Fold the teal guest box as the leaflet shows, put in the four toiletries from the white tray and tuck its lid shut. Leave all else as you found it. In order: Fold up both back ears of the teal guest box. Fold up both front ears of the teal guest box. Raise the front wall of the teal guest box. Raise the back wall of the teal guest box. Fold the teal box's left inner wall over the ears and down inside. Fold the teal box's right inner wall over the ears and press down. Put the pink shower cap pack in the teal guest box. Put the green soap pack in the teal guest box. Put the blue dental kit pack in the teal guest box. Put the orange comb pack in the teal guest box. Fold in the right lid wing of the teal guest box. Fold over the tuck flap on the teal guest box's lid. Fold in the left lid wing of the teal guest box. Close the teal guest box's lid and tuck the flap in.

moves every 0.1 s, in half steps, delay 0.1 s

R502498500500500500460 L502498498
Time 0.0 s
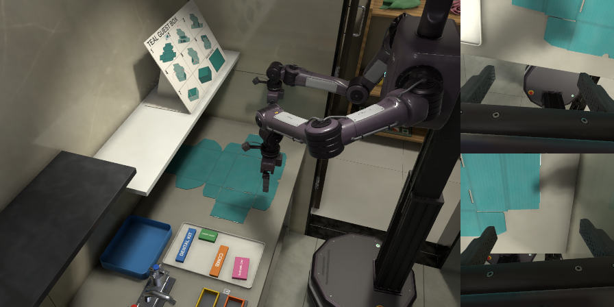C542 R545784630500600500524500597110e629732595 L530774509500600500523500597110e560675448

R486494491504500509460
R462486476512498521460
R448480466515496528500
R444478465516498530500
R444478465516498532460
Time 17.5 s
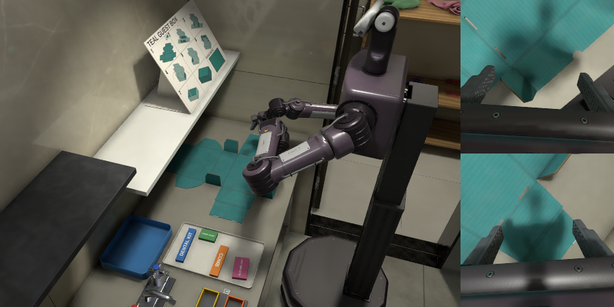C542 R522800603463591520455463581092e630765598 L534800546486597521595507530110e519722464

R458496503512470492500 L515526546494534499500
R459496501512468492500 L517532547494536499500
R459496501512468492500 L517534545494536499500
R459498499510468490500 L515536544495536497500e502504556
R460498497509470486500 L515536546497536497500
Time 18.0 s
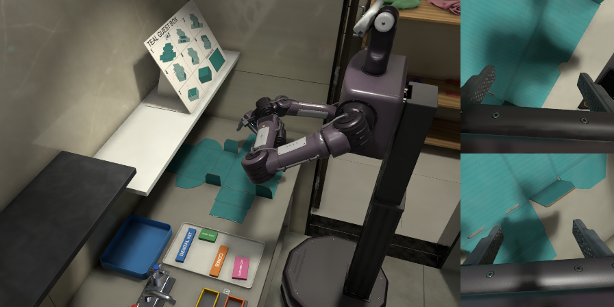C542 R510800604465591520430460559092e617764598 L538809559495598518600506495110e519725479

R462496496506472483500 L515538546496536499500
R465496492503474478500 L514540542494534499500
R469502491499476475500 L511546527496522499500
R473510490497478475500 L507550514500512500500
R484542490493486474500 L503532503
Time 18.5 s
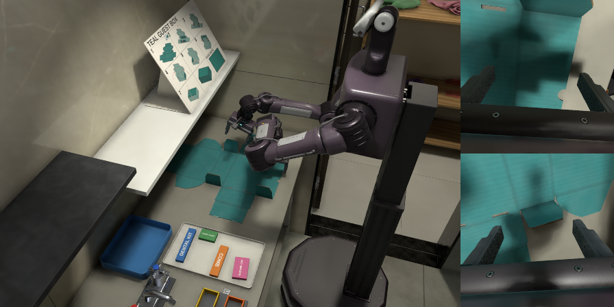C542 R500800603479597515411475537092e597759592 L541821570501599514594504467110e523728492

R495576493491494474500
R500594498491498474500 L500502498
R502592502492500478500
R504572501497500487500
R506548499
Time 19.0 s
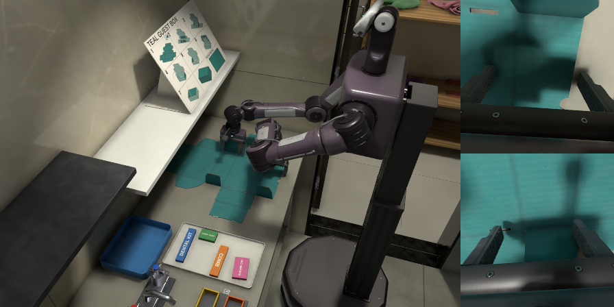C542 R498822602502600507406500533092e584751593 L541824570502599514594503466110e523729492

R504526499
hold
hold
L492502500
R509526498 L483502503
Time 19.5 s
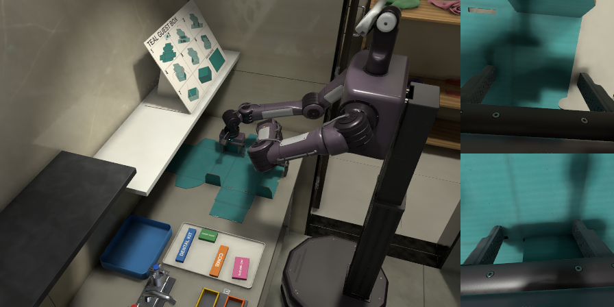C542 R497823602502600507406500533091e583750593 L541823570502599515594503466110e523729492

R513526495 L472502506
R520528492 L468500507
R521528490 L476494507501498506500
L480486506504498511500
L482472506508498518500
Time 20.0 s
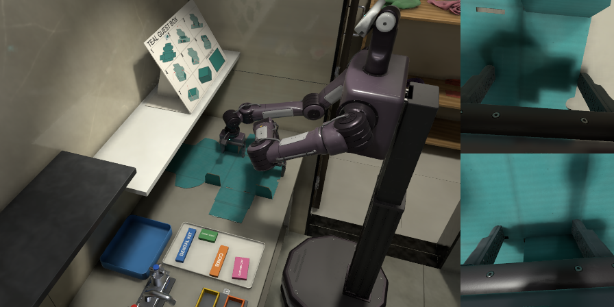C542 R497823602502600507406500533090e583751593 L538823570501599514594504465110e523728493

L480464506509498524500
L480458506512498529500e487478493
L480454508513496534500
L478454509514496532500
L473456511513498527500
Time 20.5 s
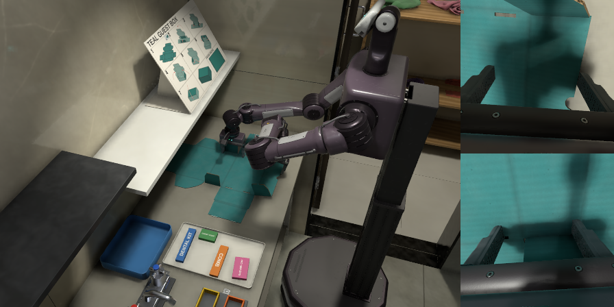C542 R497823602502600507406499533090e583751593 L538814570481596521591525466110e520724491

L468456514509498522500
L464460515508496520500
L469476512
hold
hold
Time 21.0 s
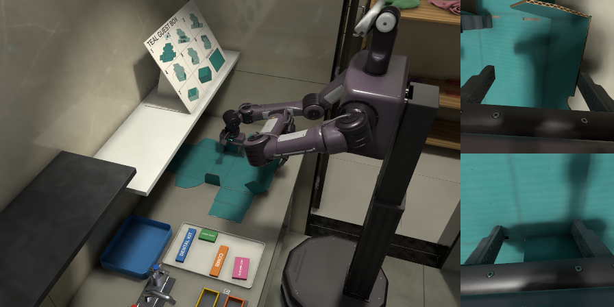C542 R497823602502600507406499533090e583751593 L534806571471592525587536468110e519721491

hold
L511496494506498510500
L536502485506500510500
L540542484e508518500
L522574491e510520502
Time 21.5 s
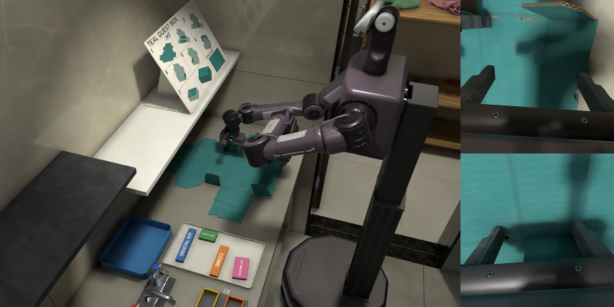C542 R498823602502600507406500533090e584751593 L539807570468591526586540468110e521724491

L494548501503500505500e504508501
L471504510503500507500e494492499
L460476514502500500500e489478496
L458468514497500493500
L447474517493500484500
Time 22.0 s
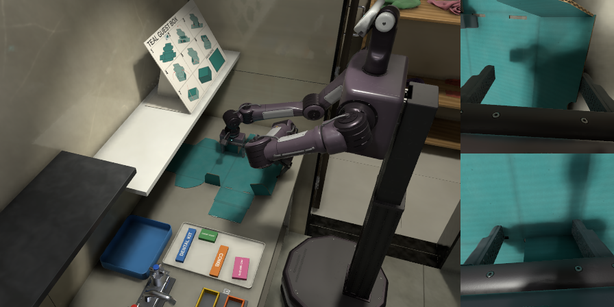C542 R498823601502600507406500533090e584751593 L536813571468591527586540468110e520723491

L442488520491498476500
L452500516493498476500
L463506510494500482500
L472510508493500484500
L474512509493498484500
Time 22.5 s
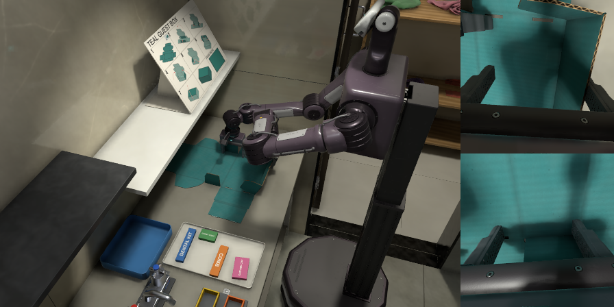C542 R498823601502600507406500533090e584751593 L525812575487597520592519466110e519720493

L480520506494500482500
L487528501494500482500
L492532500494498482500
R516526493 L494534501496498483500
R509512496500502498500 L498538500495500485500
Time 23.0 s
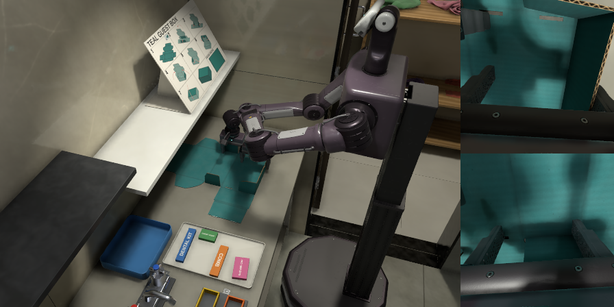C542 R498823601502600507406500533090e584751593 L521819576504599513594501466110e522723499

R498496500 L498540500496500489500
R484492509500502500500 L500526498
R476490517 L503520495
R493484525
R513476523
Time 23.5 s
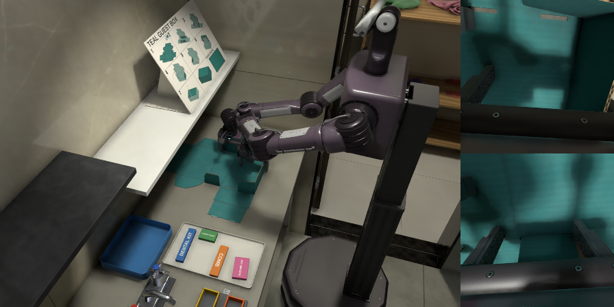C542 R495821603503600507406500534092e580748594 L521823577507599513594497466110e524724501

R522478513
R520486500
R520488494 L503518495496500491500
R522484492
R529480490
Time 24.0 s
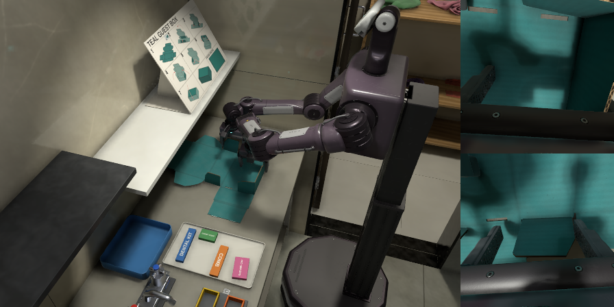C542 R498815606501600507406498535094e586753593 L521823577507599512594498466109e524724501

R535478487
R542478485498500491500
R548478484495500487500
R553482481494500480500
R556488479492500478500
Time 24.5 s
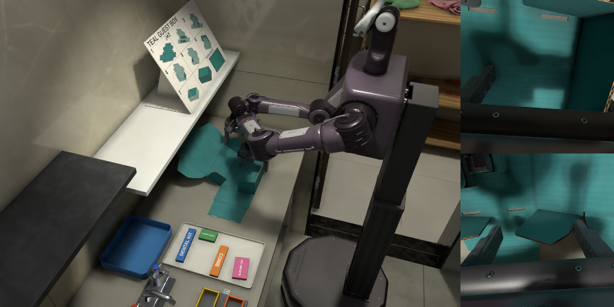C542 R506806603503600506406501535094e591757587 L521823577507599512594498466109e524724501

R560496480492500478500
R560504480494500482500
R556514479
R549520482
R535522487498500498500
